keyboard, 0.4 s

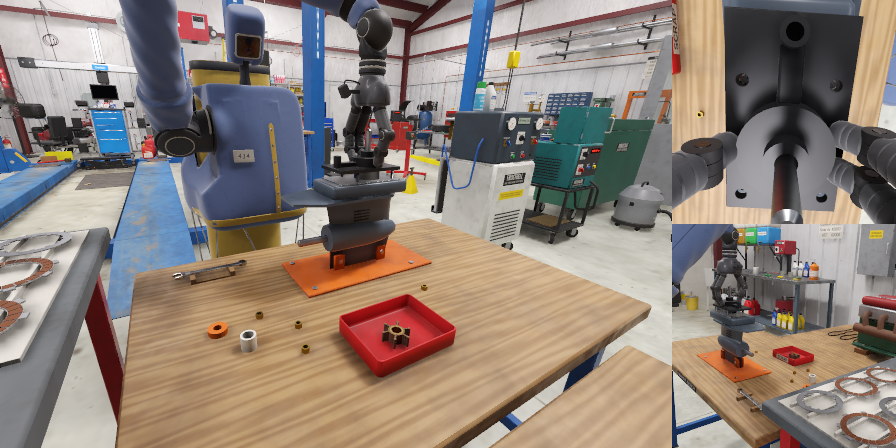R 78 95 761, -1 100 0, -48 -1 88, 64, tips 0 -44 176, 15 43 178, -15 43 178. Camera 384, 1 33 94, 100 -2 0

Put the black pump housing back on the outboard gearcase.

> f3 x15
